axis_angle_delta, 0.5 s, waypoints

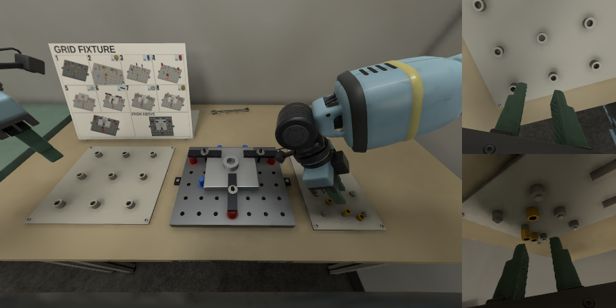R 388 -254 54, -29 -64 -72, 91 -41 0, 26. L 425 365 159, 0 -1 -100, -51 -86 0, 29. Base. Head 0 48. Camera 215 0 384, 67 0 -74, 0 -100 0

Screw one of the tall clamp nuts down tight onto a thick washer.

right position: 0.1 0.3 0.4; rotation: 0.88 -0.45 -0.14 33.7
left position: 0.0 0.0 0.0
base: 0.0 0.0 0.0
head: -0.2 0.0
